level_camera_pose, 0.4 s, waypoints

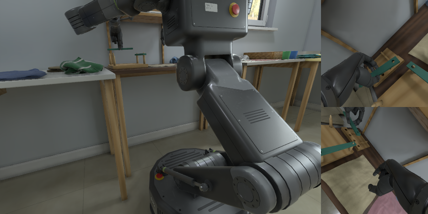R 43 -83 1129, 0 100 0, -72 0 69, 18, tips 15 24 124, 15 70 126, 7 44 74, -10 41 66, -21 39 59. L -277 -63 1123, 0 100 0, 22 0 -97, 17, tips 15 -30 124, 24 -62 125, 6 -62 125, -10 -43 56, -22 -41 51. Base. Camera 848, -1 32 95, 100 3 0
R511479532500600500428500569018t500500500i500500500m500500500r500500500l500500500 L431484531500600500522500403017t500500500i500500500m500500500r500500500l500500500 B500500500

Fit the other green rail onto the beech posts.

R510479532500600500428500569017i501499500 L429482518501600500473500404002t502480494i499509497m500510496
